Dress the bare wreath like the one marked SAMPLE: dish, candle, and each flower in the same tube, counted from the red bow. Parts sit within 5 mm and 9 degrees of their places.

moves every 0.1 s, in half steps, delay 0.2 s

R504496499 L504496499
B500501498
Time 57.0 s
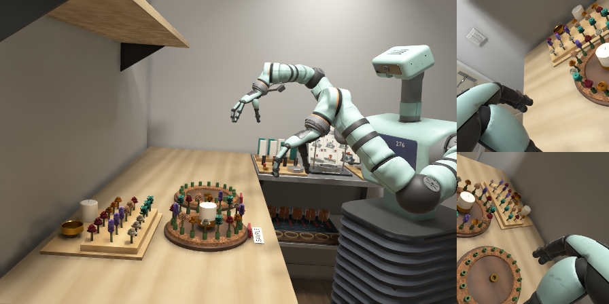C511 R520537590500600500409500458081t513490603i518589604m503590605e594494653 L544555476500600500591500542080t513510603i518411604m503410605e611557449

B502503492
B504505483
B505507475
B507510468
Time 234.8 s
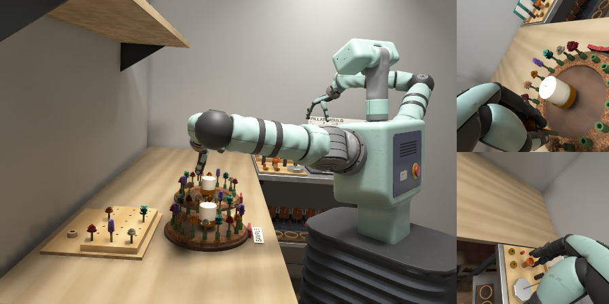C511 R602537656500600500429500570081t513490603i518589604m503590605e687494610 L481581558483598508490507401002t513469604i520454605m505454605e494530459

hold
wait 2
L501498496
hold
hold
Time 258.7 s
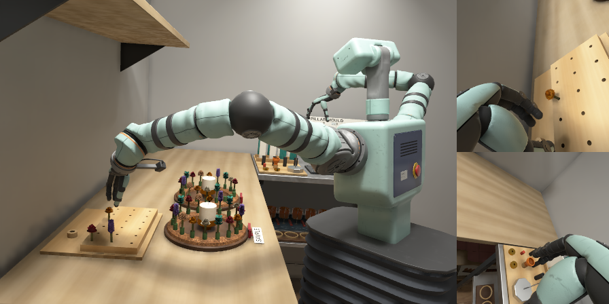C511 R602537656500600500429500570081t513490603i518589604m503590605e687493610 L429584478484599497554507416028t513481604i520440605m506440605e512517434

L480524473
L493514488498498501500
hold
hold
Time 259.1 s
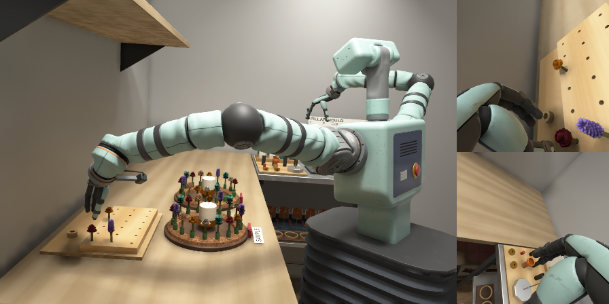C511 R602537656500600500429500570081t513490603i518589604m503590605e687493610 L421588468482598496555507417028t513481604i520440605m506440605e508524436

hold
hold
hold
L503498503
hold
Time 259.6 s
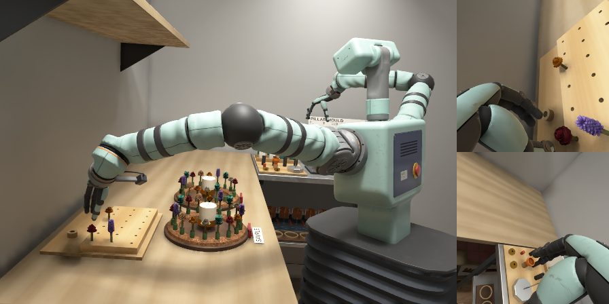C511 R602537656500600500429500570081t513490603i518589604m503590605e687493610 L421588468482598496556507417028t513481604i520440605m506440605e508524436

hold
hold
L502512500
L502532500
L502550499
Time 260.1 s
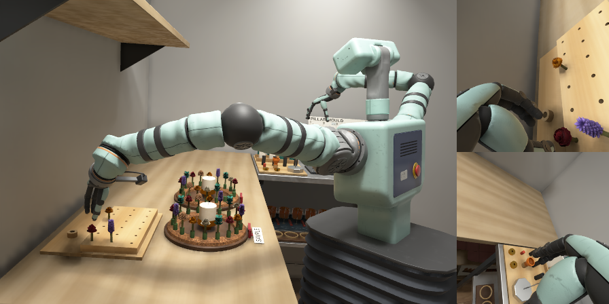C511 R602537656500600500429500570081t513490603i518589604m503590605e687493610 L421589468482598496556507417028t513481604i520440605m506440605e508524436

L502556499
L502546499
L504528499
L504512499
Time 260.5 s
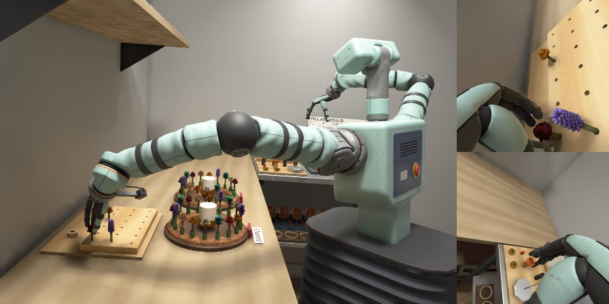C511 R602537656500600500429500570081t513490603i518589604m503590605e687493610 L421599469482598496556507417028t513481604i520440605m506440605e506529437

hold
hold
hold
hold
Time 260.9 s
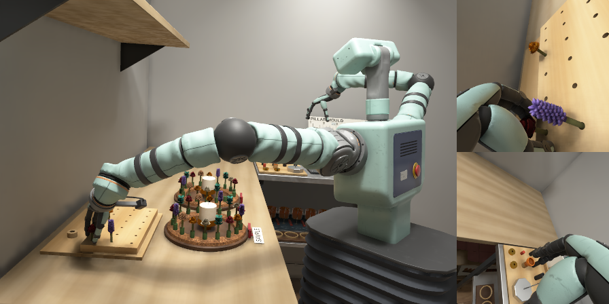C511 R602537656500600500429500570081t513490603i518589604m503590605e687493610 L421604468482598496556507417028t513481604i520440605m506440605e505531437

L502496499t500497500i500502500m500503500
Lt500495500i500504500m500505500
Lt500495500i500504500m500505500
Lt500495500i499504500m500505500
Lt500496500i499504500m500505500
Lt500496500i500504500m500505500
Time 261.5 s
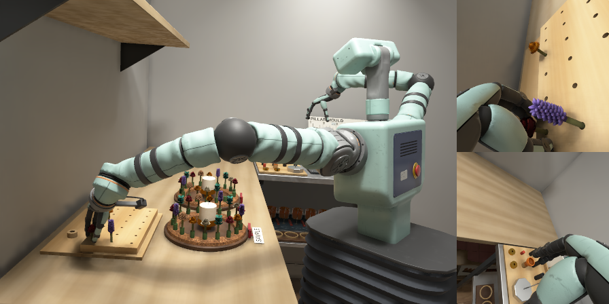C511 R602537656500600500429500570081t513490603i518589604m503590605e687493610 L421604468482598496556507417021t513477604i520444605m506444605e505531437

Lt500496500i500504500m500505500
Lt500496500i500504500
Lt500496500i500504500
Lt500498499i500501500m499502499
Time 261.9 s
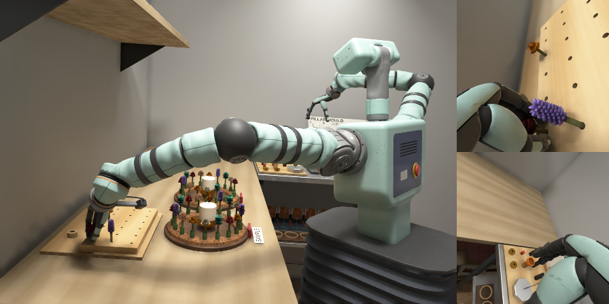C511 R602537656500600500429500570081t513490603i518589604m503590605e687493610 L421604468482598496556507417011t513472604i520448605m506450605e505531437

Lt499499500i500502500m500501500
Lt500498500i500501500m500502500
L502494500t500498500m500501500
L502482500t500499500i500501500m500499500e505500495
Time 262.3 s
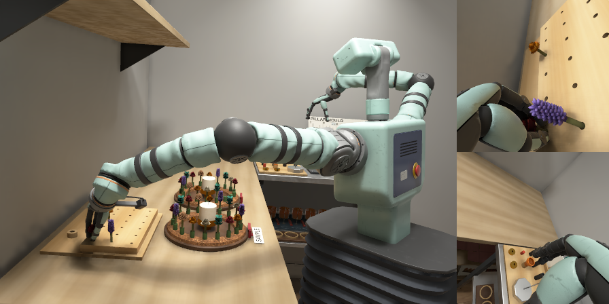C511 R602537656500600500429500570081t513490603i518589604m503590605e687493610 L421604468482598496556507417004t513469604i520451605m505453605e505531437

L502466499t500501500m500499500e508494492
L502446499
L504428501
L505416503
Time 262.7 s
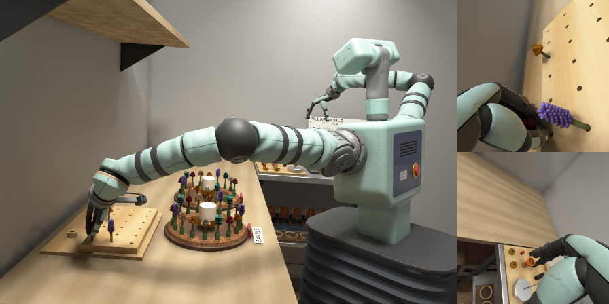C511 R602537656500600500429500570081t513490603i518589604m503590605e687494610 L421600468482598496556507417003t513468604i520453605m506453605e506531436

L509410506
L525424525
L543444543502502500500
L557462561
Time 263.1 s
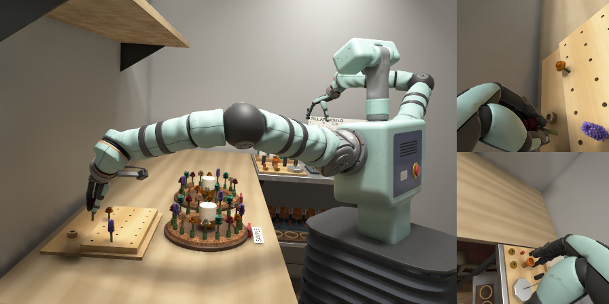C511 R602537656500600500429500570081t513490603i518589604m503590605e687493610 L422583469482598495556507417003t513469604i520453605m506453605e509522435

L567478572500502498500
L572490577500504498500
L572496577
L572498577e511480505
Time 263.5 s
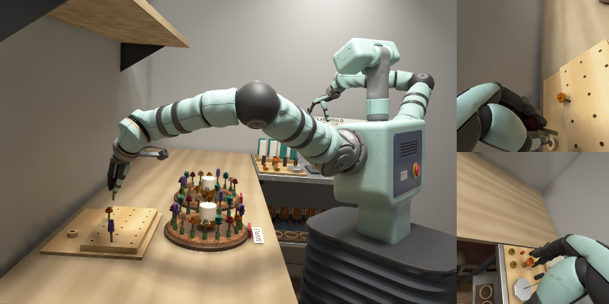C511 R602537656500600500429500570081t513490603i518589604m503590605e687493610 L433575482481598496555507417004t513469604i520453605m506453605e516511433

L573498579502502500500e506482510
L572498579502504500500
L572498577
L572498577500502498500
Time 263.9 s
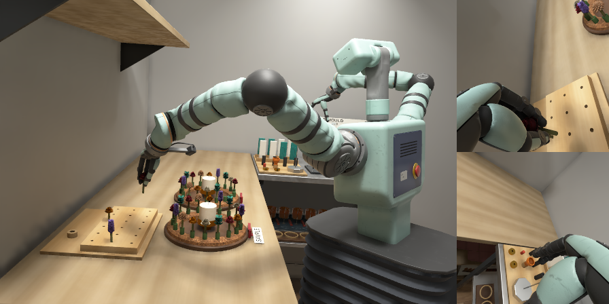C511 R602537656500600500429500570081t513490603i518589604m503590605e687494610 L449575499481598496554507416004t513469604i520453605m506453605e519505435

L573498579500504498500
L572498577e471530509
L569496574e478500534
L569496574e490456566
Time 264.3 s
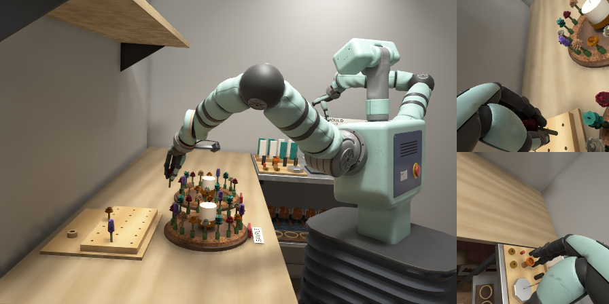C511 R602537656500600500429500570081t513490603i518589604m503590605e687494610 L465575517481598496552506415004t513469604i520453605m506453605e516504438

L573498579502502499500
L575498580502504499500
L574498577e493474579
L572500577502504499500e487496573
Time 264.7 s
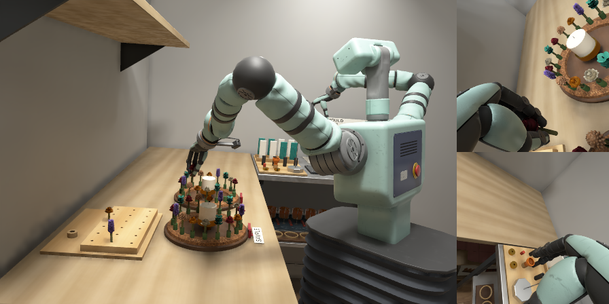C511 R602537656500600500429500570081t513490603i518589604m503590605e687493610 L480575534481598496551507414004t513469604i520453605m506453605e514498452

L569502574e485504572
L566506569500502498500e484510574
L559512564500502498500e477524569
L543520545e470540546
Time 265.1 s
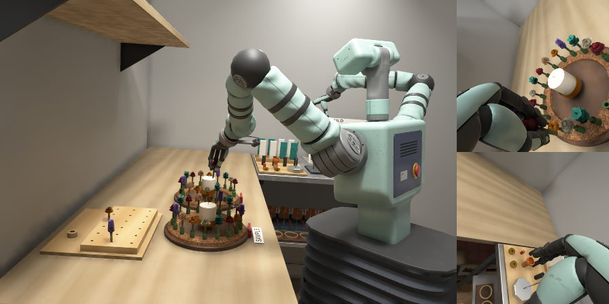C511 R603537656500600500429500570081t513490603i518589604m503590605e687494610 L496575551481598497549507413004t513469604i520453605m506453605e512494469

L523524522e470548524
L509516506e480534507
hold
hold
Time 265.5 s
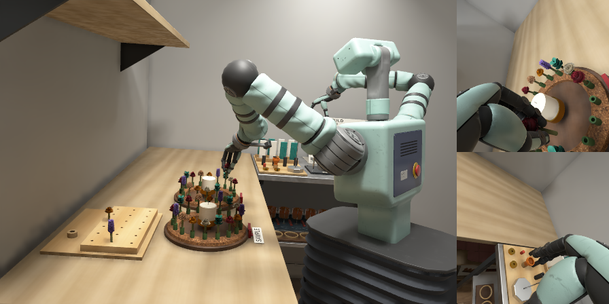C511 R603537656500600500429500570081t513490603i518589604m503590605e687494610 L506579562481598497549507413004t513469604i520453605m506453605e507501480

hold
hold
hold
L499498498
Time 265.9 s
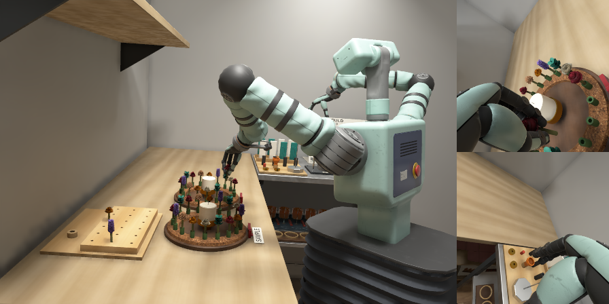C511 R602537656500600500429500570081t513490603i518589604m503590605e687494610 L506580562481598497549507413004t513469604i520453605m506453605e506503480

L499498496
hold
hold
hold
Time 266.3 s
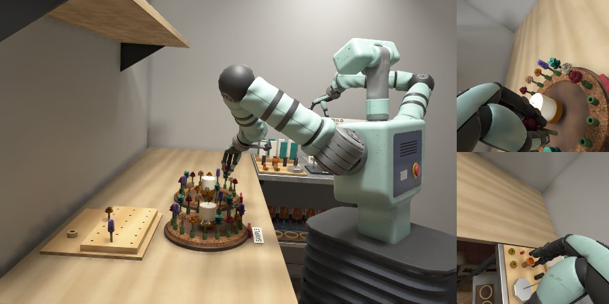C511 R602537656500600500429500570081t513490603i518589604m503590605e687494610 L506580562482598497549507413004t513469604i520453605m506453605e506503480

L500498498500506500500
L500500498502512500500
L499500496502520500500
L499500496500526500500
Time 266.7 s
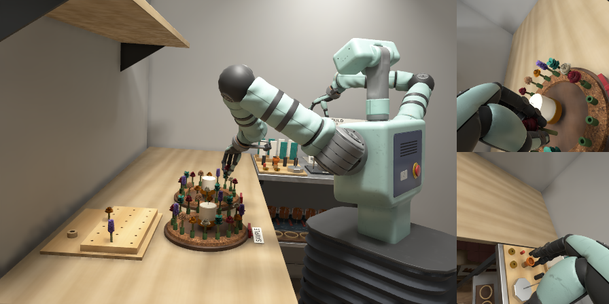C511 R603537656500600500429500570081t513490603i518589604m503590605e687494610 L506580562481598498546507411004t513469604i520453605m506453605e506503479

L499500496500530500500
L499502496500532500500
L500502498500534500500
L500502498500534500500
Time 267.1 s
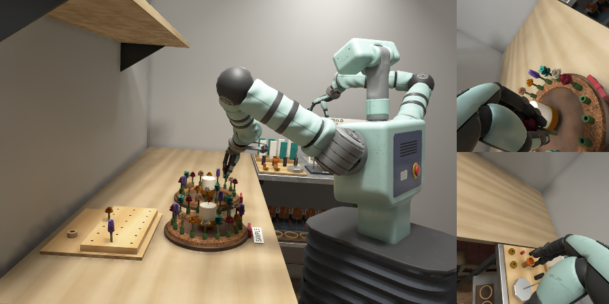C511 R602537656500600500429500570081t513490603i518589604m503590605e687494610 L505581562481598502527507404004t513469604i520453605m506453605e505505475

L499500498500530500500
L499500496500528500500e498506491
L500500498500522500500
L500500498500514500500
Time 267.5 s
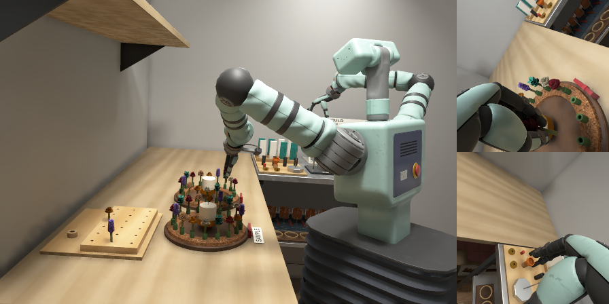C511 R602537656500600500429500570081t513490603i518589604m503590605e687494610 L505582562482598506502507400004t513469604i520453605m506453605e505505472

L500498498500508500500
hold
hold
L503506497
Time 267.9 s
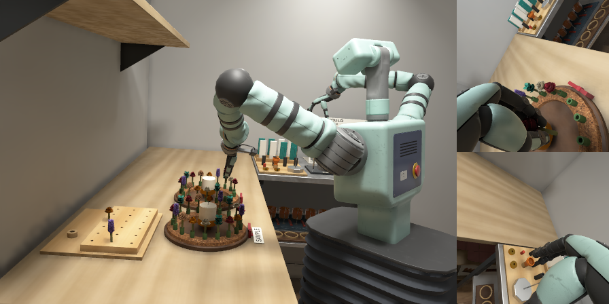C511 R602537656500600500429500570081t513490603i518589604m503590605e687494610 L505582562483598508493507400004t513469604i520453605m506453605e504506471

L503516495
L504526493
L504534493
L501536494e494512517
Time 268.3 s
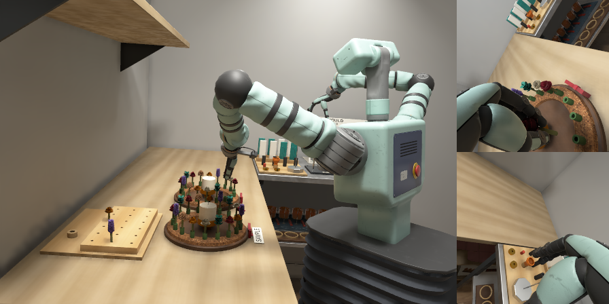C511 R602537656500600500429500570081t513490603i518589604m503590605e687494610 L505585561483598508493507400004t513469604i520453605m506453605e504507471

L500532498
L500526502
L497520505
L497516503e496510516
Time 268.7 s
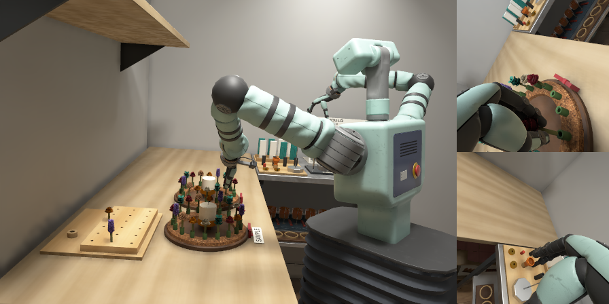C511 R602537656500600500429500570081t513490603i518589604m503590605e687494610 L505593561483598508493507400004t513469604i520453605m506453605e502510474

L500514498e499502512
L503514497e498506510
L502512499e496510507
Le499504506
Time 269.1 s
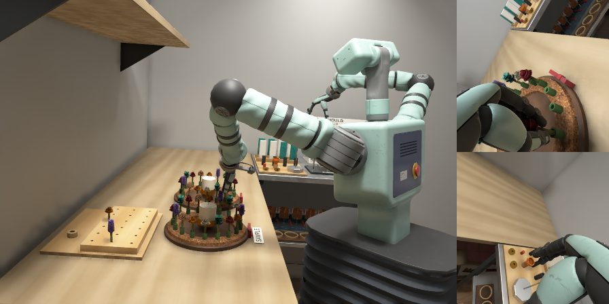C511 R602537656500600500429500570081t513490603i518589604m503590605e687494610 L505598562483598508493507400004t513469604i520453605m506453605e501512476

hold
hold
Lt500503500i500497500m500497500
Lt500508500i500491500m500491500
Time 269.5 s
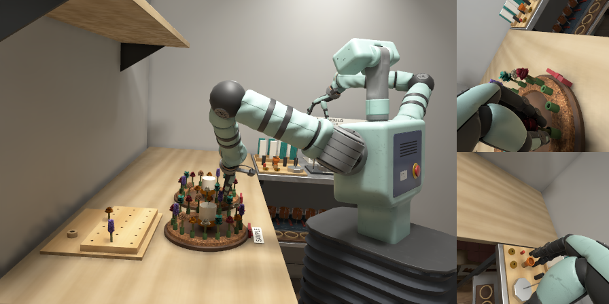C511 R602537656500600500429500570081t513490603i518589604m503590605e687494610 L505599562483598508493507400004t513469604i520453605m506453605e501513477

L500496498t500512500i500488500m500488500
L500494498i500490500
hold
L502492499
